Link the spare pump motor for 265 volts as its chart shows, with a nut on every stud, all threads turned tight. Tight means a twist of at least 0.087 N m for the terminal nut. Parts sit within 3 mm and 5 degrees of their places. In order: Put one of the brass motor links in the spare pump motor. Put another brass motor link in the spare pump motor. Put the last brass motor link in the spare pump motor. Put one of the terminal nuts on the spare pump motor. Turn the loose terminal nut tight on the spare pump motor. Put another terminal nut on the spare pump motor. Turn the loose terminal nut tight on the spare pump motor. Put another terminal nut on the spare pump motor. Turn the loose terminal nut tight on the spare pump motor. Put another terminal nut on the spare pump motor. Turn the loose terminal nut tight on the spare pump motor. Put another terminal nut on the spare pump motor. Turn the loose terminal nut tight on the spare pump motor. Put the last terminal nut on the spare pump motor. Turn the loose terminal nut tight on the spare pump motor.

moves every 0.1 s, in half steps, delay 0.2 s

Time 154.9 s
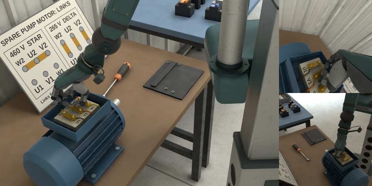C539 R435662441495600492400496509004t519534605i519561608m506544571e514537447

Rt497503500i503495499
Rt501506500i498494499
Rt504507499i495493498
Rt505505499
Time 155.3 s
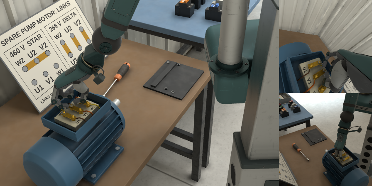C539 R435662441495600492400496509001t509535605i528557608m506544571e514537447

hold
R500502500t505504498i498497498
Rt505504498i497497498
Rt505504497
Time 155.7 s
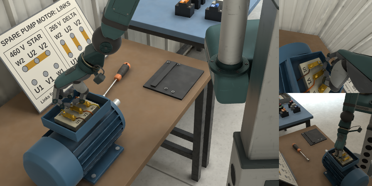C539 R435662441495600492400496509000t511537606i524555609m506544571e514537447

Rt506504497i497497497
Ri497496497
Rt505504498i497496498
Rt504504498
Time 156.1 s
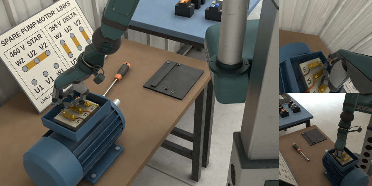C539 R435662441495600492400496509000t514537606i522556609m506544571e514537447

Rt502499500i499500500
Rt502498499i500503499
Rt501497499i499505499
Rt499497500i502504500
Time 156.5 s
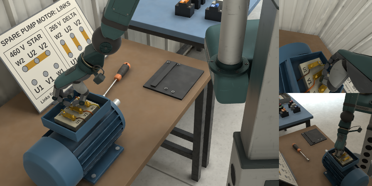C539 R435662441495600492400496509000t518536606i518557609m506544571e514537447

Rt494499500i505502500
Rt491501500i509498500
Rt490502500i508496500
Rt495503500i505495500
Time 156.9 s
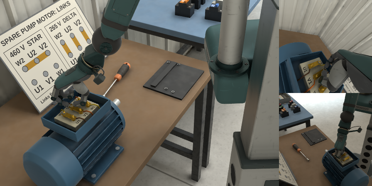C539 R435662441495600492400496509005t517533605i520561608m506544571e514537447

Rt500505500i500494500
Rt504506499i496493499
Rt504506499i495494498
Rt505504499
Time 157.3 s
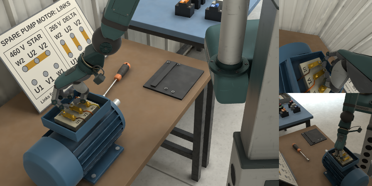C539 R435662441495600492400496509000t509536605i528556608m506544571e514537447

Ri497497498
Rt505503498
Rt505503498i497497498
Rt505504497i497497497
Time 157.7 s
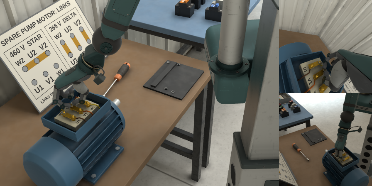C539 R435662441495600493400496509000t512538606i524554609m506544571e514537447

Rt505504497i497497497
Rt504504497i497496497
Rt504504498
hold
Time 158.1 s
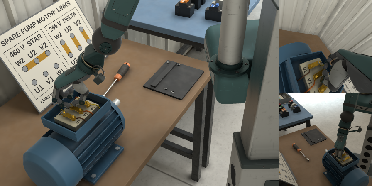C539 R435662441495600492400496509000t516537606i521556609m506544571e514537447

Rt501499500i499502500
Rt501498499i499505500
Rt500497499i500505500
Rt497498500i504503500
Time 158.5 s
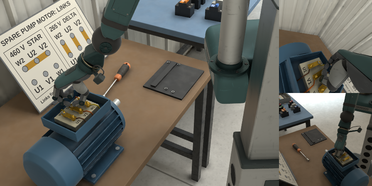C539 R435662441495600492400496509000t518536606i518557608m506544571e514537447

Rt492500500i507499500
Rt490501500i509497500
Rt492502500i506496500
Rt497504500i502495499
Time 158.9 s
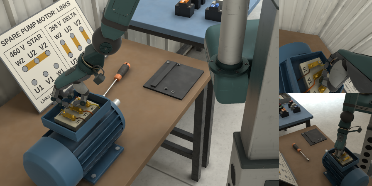C539 R435662441495600492400496509004t516534605i522561608m506544571e514537447

Rt503506499i498494498
Rt505507499i496493498
Rt505504499
Ri497497499
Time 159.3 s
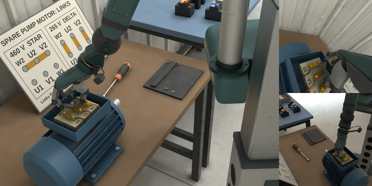C539 R435662441495600492400496509000t509537605i527555608m506544571e514537447

Rt505503498i497497498
Rt506503498i497497498
Ri497497498
Rt506504498i497497498
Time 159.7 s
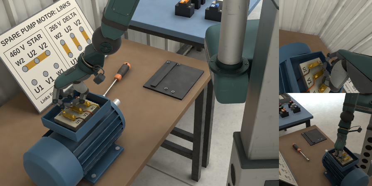C539 R435662441495600492400496509000t511537606i524555608m506544571e514537447

Ri497497498
Rt505504498i497496498
hold
Rt502499499i498501499
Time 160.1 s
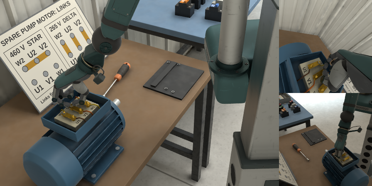C539 R435662441495600492400496509000t516537606i521556609m506544571e514537447

Rt502498499i499504499
Rt502497499i500505500
Rt498498500i502504500
Rt493499500i506501500
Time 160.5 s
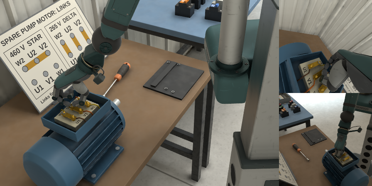C539 R435662441495600492400496509000t518536605i518558608m506544571e514537447

Rt490501500i509498500
Rt491502500i508496500
Rt496503500i504495500
Rt501505500i499494499
